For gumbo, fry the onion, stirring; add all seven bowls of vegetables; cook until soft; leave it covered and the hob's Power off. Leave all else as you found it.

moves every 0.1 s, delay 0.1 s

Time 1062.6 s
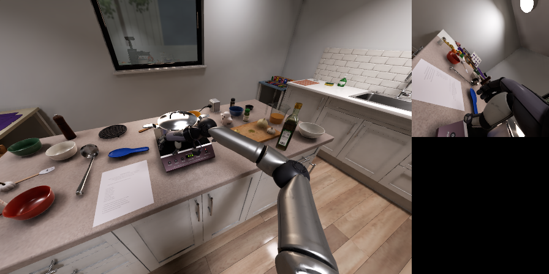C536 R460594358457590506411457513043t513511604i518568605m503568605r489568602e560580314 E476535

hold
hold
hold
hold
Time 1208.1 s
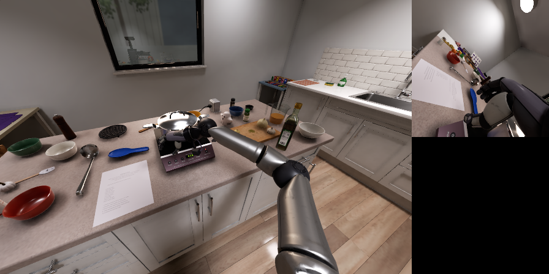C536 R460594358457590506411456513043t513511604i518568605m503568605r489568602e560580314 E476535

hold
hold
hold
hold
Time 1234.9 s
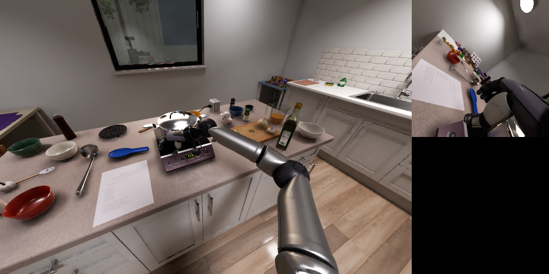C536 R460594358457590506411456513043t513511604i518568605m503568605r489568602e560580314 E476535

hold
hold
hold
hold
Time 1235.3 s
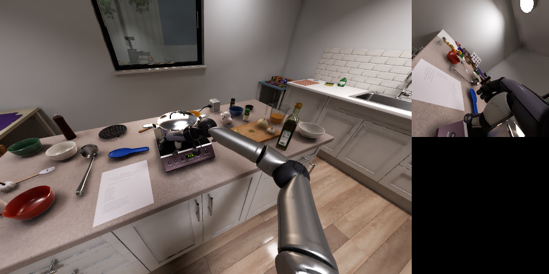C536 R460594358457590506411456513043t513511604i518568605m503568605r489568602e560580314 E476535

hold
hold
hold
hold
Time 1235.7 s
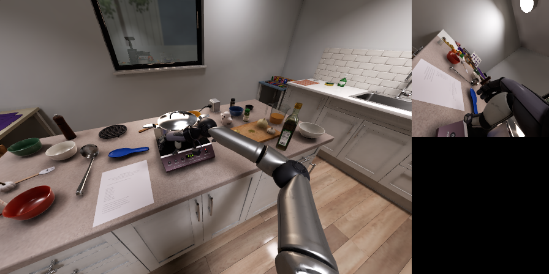C536 R460594358457590506411456513043t513511604i518568605m503568605r489568602e560580314 E476535

hold
hold
hold
hold
hold
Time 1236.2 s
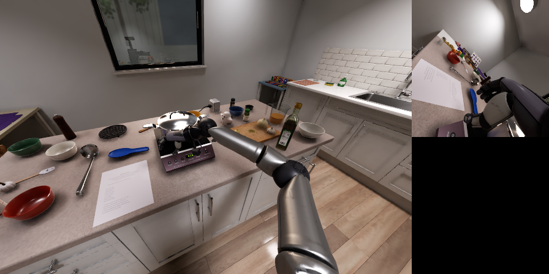C536 R460594358457590506411457513043t513511604i518568605m503568605r489568602e560580314 E476535

hold
hold
hold
hold
hold
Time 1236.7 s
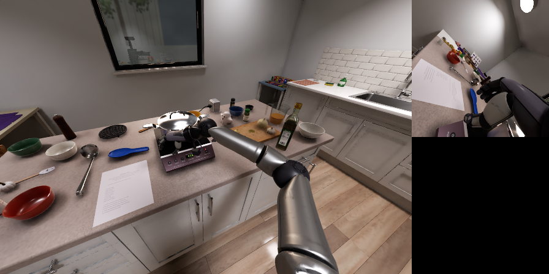C536 R460594358457590506411456513043t513511604i518568605m503568605r489568602e560580314 E476535

hold
hold
hold
hold
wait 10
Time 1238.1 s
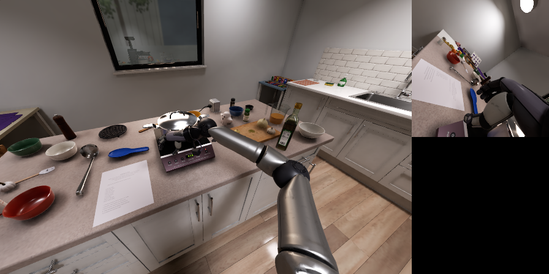C536 R460594358457590506411457513043t513511604i518568605m503568605r489568602e560580314 E476535

hold
hold
hold
hold
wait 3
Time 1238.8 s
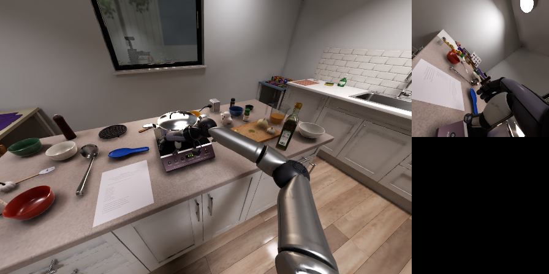C536 R460594358457590506411457513043t513511604i518568605m503568605r489568602e560580314 E476535

hold
hold
hold
hold
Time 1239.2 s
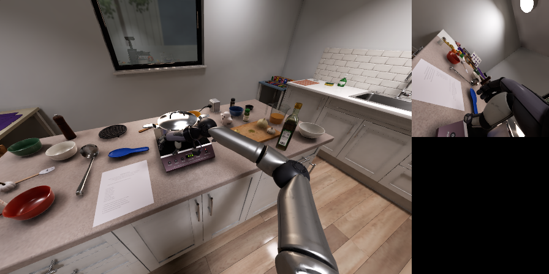C536 R460594358457590506411457513043t513511604i518568605m503568605r489568602e560580314 E476535

hold
hold
hold
hold
hold
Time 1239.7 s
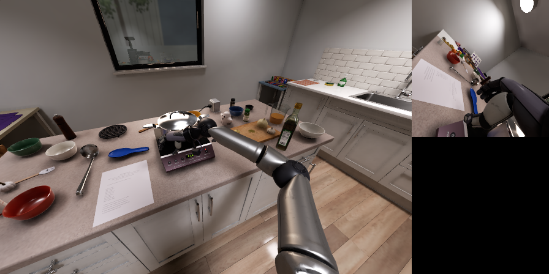C536 R460594358457590506411456513043t513511604i518568605m503568605r489568602e560580314 E476535

hold
hold
hold
hold
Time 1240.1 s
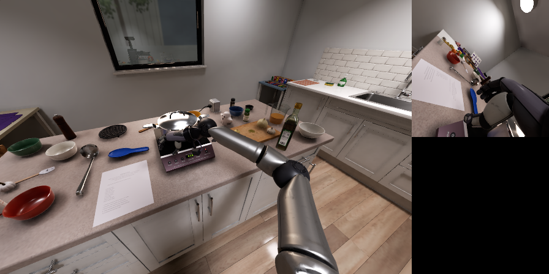C536 R460594358457590506411457513043t513511604i518568605m503568605r489568602e560580314 E476535

hold
hold
hold
hold
hold
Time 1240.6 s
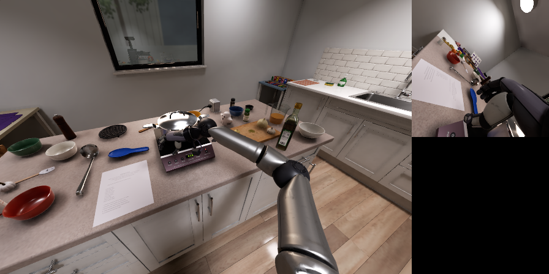C536 R460594358457590506411457513043t513511604i518568605m503568605r489568602e560580314 E476535

hold
hold
hold
hold
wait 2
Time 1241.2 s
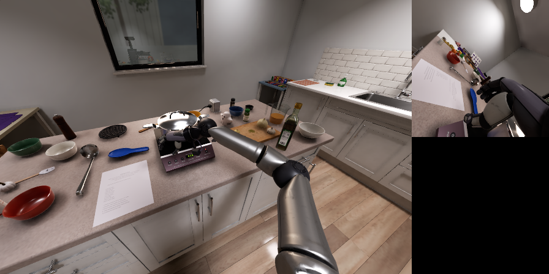C536 R460594358457590506411456513043t513511604i518568605m503568605r489568602e560580314 E476535

hold
hold
hold
hold
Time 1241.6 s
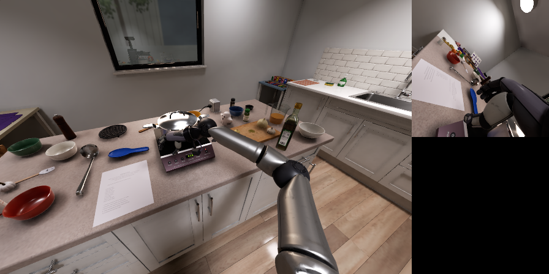C536 R460594358457590506411456513043t513511604i518568605m503568605r489568602e560580314 E476535

hold
hold
hold
hold
hold
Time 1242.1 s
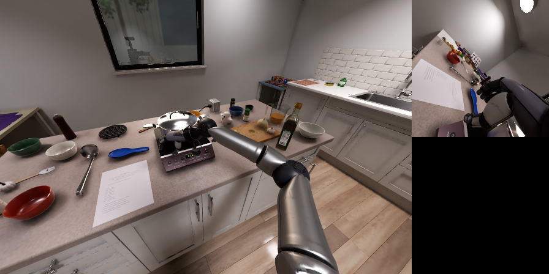C536 R460594358457590506411457513043t513511604i518568605m503568605r489568602e560580314 E476535

hold
hold
hold
hold
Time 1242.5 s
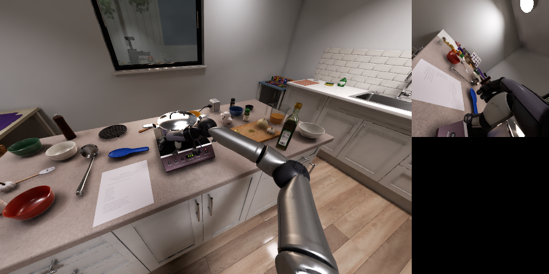C536 R460594358457590506411457513043t513511604i518568605m503568605r489568602e560580314 E476535

hold
hold
hold
hold
hold
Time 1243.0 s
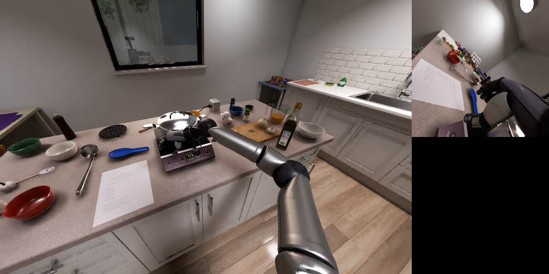C536 R460594358457590506411457513043t513511604i518568605m503568605r489568602e560580314 E476535

hold
hold
hold
hold
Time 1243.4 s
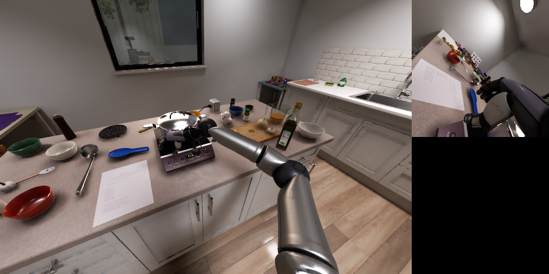C536 R460594358457590506411457513043t513511604i518568605m503568605r489568602e560580314 E476535

hold
hold
hold
hold
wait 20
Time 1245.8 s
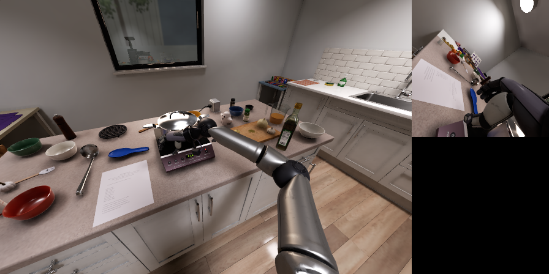C536 R460594358457590506411457513043t513511604i518568605m503568605r489568602e560580314 E476535

hold
hold
hold
hold
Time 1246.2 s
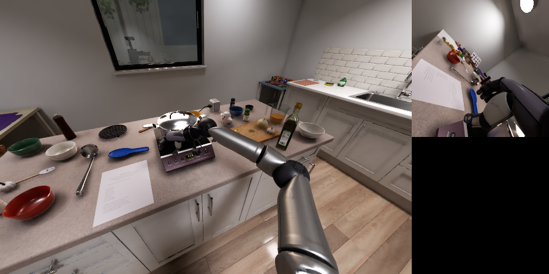C536 R460594358457590506411457513043t513511604i518568605m503568605r489568602e560580314 E476535

hold
hold
hold
hold
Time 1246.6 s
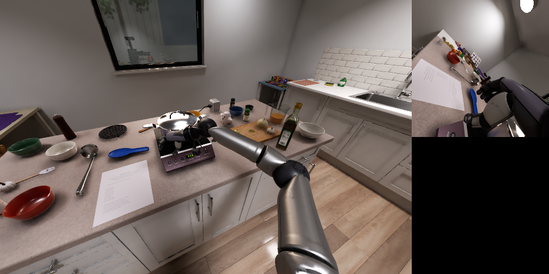C536 R460594358457590506411456513043t513511604i518568605m503568605r489568602e560580314 E476535

hold
hold
hold
hold
hold
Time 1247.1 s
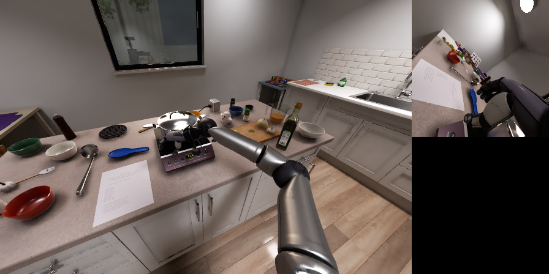C536 R460594358457590506411456513043t513511604i518568605m503568605r489568602e560580314 E476535

hold
hold
hold
hold
hold
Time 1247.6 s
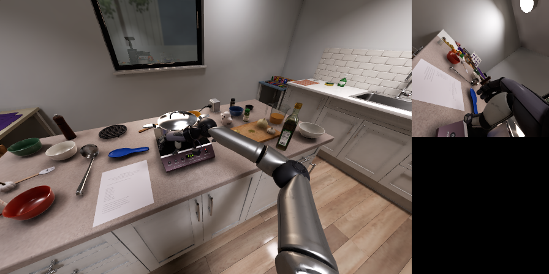C536 R460594358457590506411457513043t513511604i518568605m503568605r489568602e560580314 E476535

hold
hold
hold
hold
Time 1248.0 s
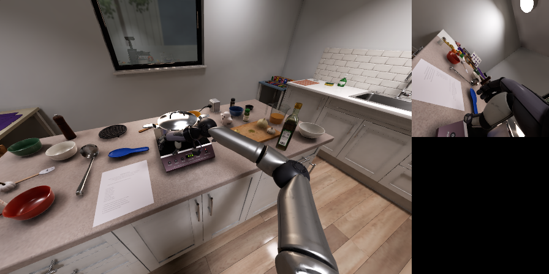C536 R460594358457590506411457513043t513511604i518568605m503568605r489568602e560580314 E476535

hold
hold
hold
hold
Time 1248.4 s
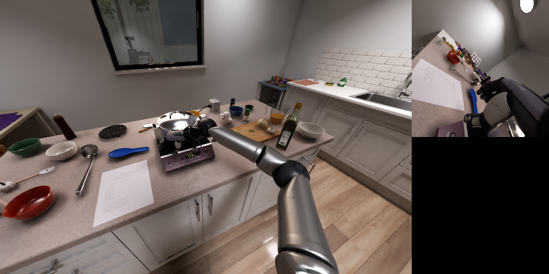C536 R460594358457590506411457513043t513511604i518568605m503568605r489568602e560580314 E476535

hold
hold
hold
hold
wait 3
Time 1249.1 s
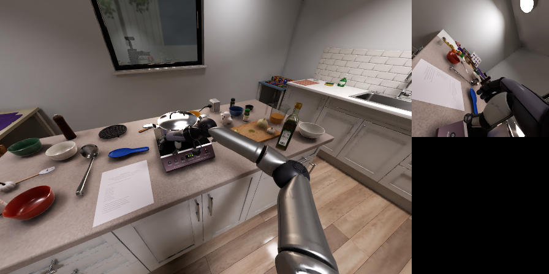C536 R460594358457590506411457513043t513511604i518568605m503568605r489568602e560580314 E476535

hold
hold
hold
hold
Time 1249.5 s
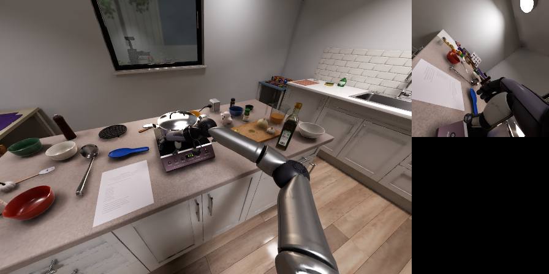C536 R460594358457590506411457513043t513511604i518568605m503568605r489568602e560580314 E476535

hold
hold
hold
hold
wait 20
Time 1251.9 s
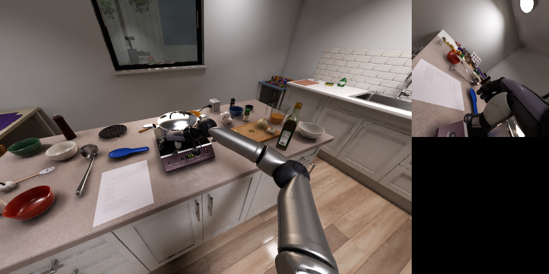C536 R460594358457590506411456513043t513511604i518568605m503568605r489568602e560580314 E476535

hold
hold
hold
hold
hold
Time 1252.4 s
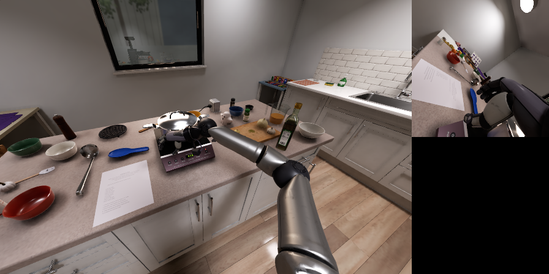C536 R460594358457590506411456513043t513511604i518568605m503568605r489568602e560580314 E476535

hold
hold
hold
hold
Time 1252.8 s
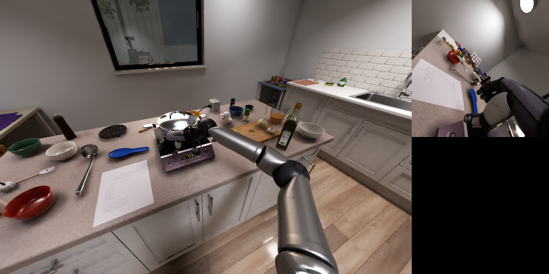C536 R460594358457590506411456513043t513511604i518568605m503568605r489568602e560580314 E476535

hold
hold
hold
hold
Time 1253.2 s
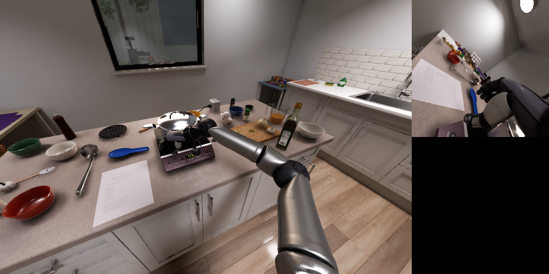C536 R460594358457590506411456513043t513511604i518568605m503568605r489568602e560580314 E476535

hold
hold
hold
hold
hold
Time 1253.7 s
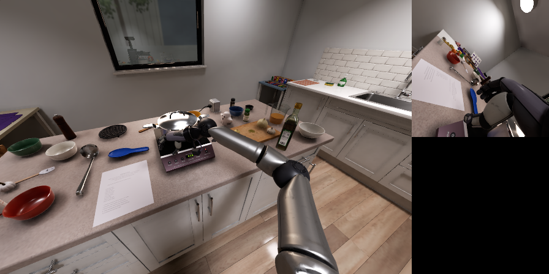C536 R460594358457590506411457513043t513511604i518568605m503568605r489568602e560580314 E476535

hold
hold
hold
hold
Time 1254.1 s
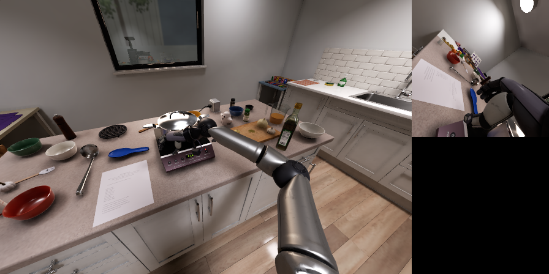C536 R460594358457590506411457513043t513511604i518568605m503568605r489568602e560580314 E476535

hold
hold
hold
hold
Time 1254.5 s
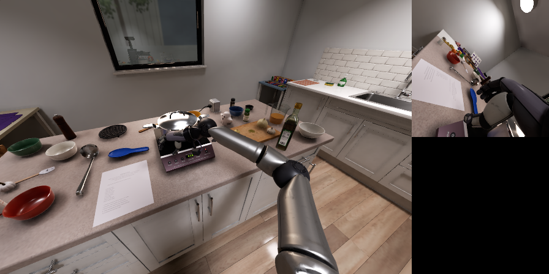C536 R460594358457590506411457513043t513511604i518568605m503568605r489568602e560580314 E476535

hold
hold
hold
hold
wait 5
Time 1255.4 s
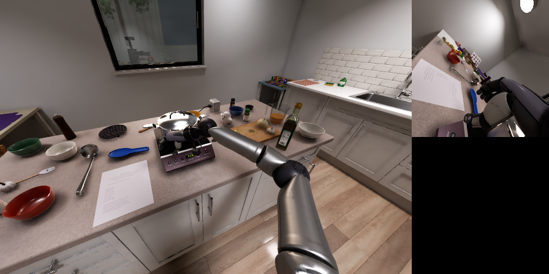C536 R460594358457590506411456513043t513511604i518568605m503568605r489568602e560580314 E476535

hold
hold
hold
hold
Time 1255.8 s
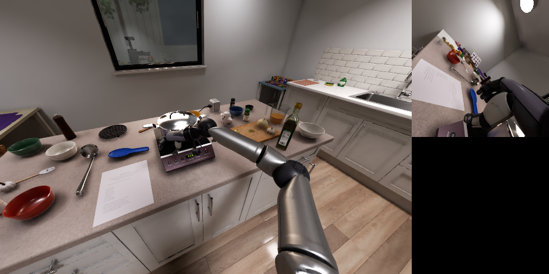C536 R460594358457590506411457513043t513511604i518568605m503568605r489568602e560580314 E476535

hold
hold
hold
hold
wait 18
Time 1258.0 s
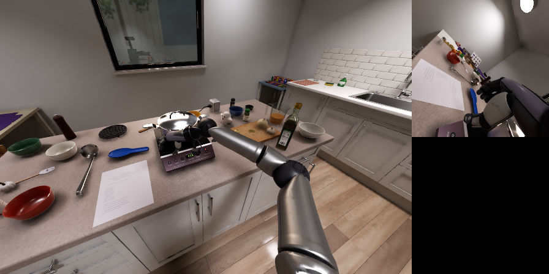C536 R460594358457590506411457513043t513511604i518568605m503568605r489568602e560580314 E476535

hold
hold
hold
hold
hold
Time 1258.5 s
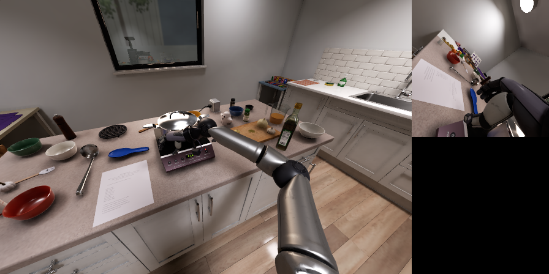C536 R460594358457590506411456513043t513511604i518568605m503568605r489568602e560580314 E476535

hold
hold
hold
hold
